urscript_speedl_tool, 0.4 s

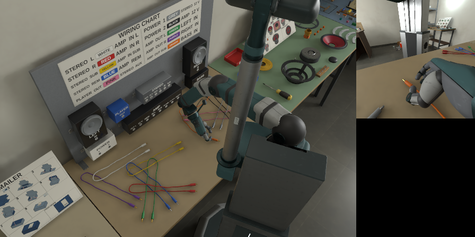R 176 1298 958, 66 75 -2, -3 0 -100, 11, tips 18 28 107, 17 66 108, 6 43 74. Base. Camera 1326, 0 77 64, 100 0 0

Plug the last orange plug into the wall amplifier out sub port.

speedl(in_tool([-0.001, 0.019, 0.079, -0.04, -0.02, 0.04]), a=5)
rq_move(225)
set_thumb([0.000, 0.000, 0.000])
set_index([0.000, 0.000, 0.000])
set_middle([0.000, 0.000, 0.000])
set_base([0.000, 0.000, 0.000])
